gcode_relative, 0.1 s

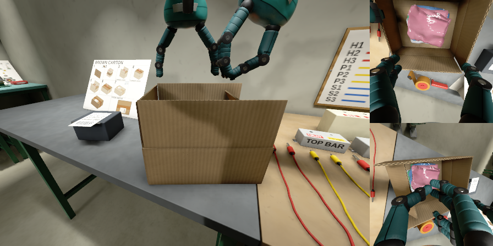R 469 -77 242, -6 40 -91, -2 91 40, 0, tips 0 -7 143, 12 5 146, -12 4 146. L 557 7 238, 11 -4 -99, -3 100 -4, 124, tips 0 71 145, 12 -70 146, -12 -70 147. Base. Head 2 25. Camera 200 3 259, 90 3 -43, 3 -100 0

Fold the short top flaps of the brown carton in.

T1 G91 G1 X-0.4 Y2.8 Z-1.1 A-0.3 B0.2 C0.0 S0.0
T1 M100 (thumb) 0.0 8.6 -5.6
T1 M100 (index) 0.0 -7.2 -4.2
T1 M100 (middle) 0.0 -7.1 -4.2
T2 G91 G1 X0.0 Y0.0 Z0.0 A0.0 B0.0 C0.0 S123.9
